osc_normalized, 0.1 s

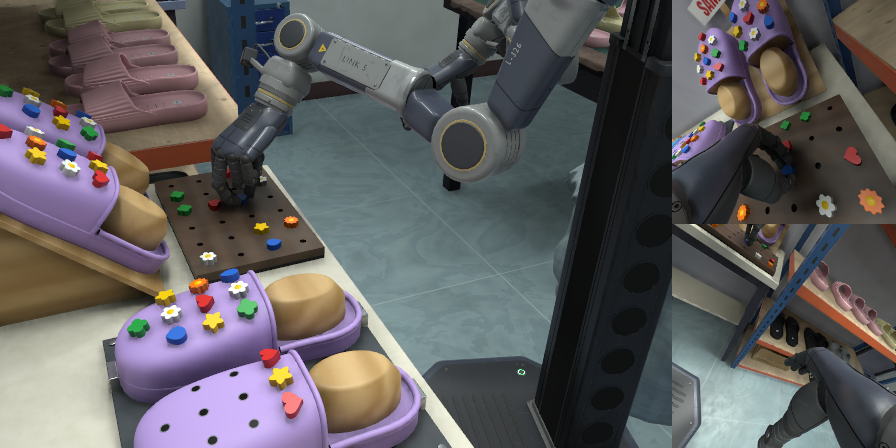R 139 -288 12, 0 0 -100, 100 0 0, 96, tips 15 -12 123, 21 106 124, 4 106 125, -13 107 122, -28 104 102. L 508 12 34, 0 0 -100, -81 -58 1, 11, tips 15 -33 124, 23 -58 125, 7 -60 125, -10 -40 61, -21 -40 55. Base. Camera 456 934 523, -8 -86 -51, -100 9 1

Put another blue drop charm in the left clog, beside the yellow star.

[0.000, 0.000, 0.000, 0.000, 0.000, 0.000, -1.00, 0.000, 0.000, 0.000, 0.000, 0.000, 0.000, 0.000, 0.000, 0.000, 0.000, 0.000, 0.000, 0.000, 0.000, 0.000, 0.002, 0.000, 0.038, 0.000, -0.005, -0.007, 1.00, 0.000, 0.000, 0.000, 0.000, 0.000, 0.000, 0.000, 0.000, 0.000, 0.000, 0.000, 0.000, 0.000, 0.000, 0.000, 0.000, 0.000, 0.000]
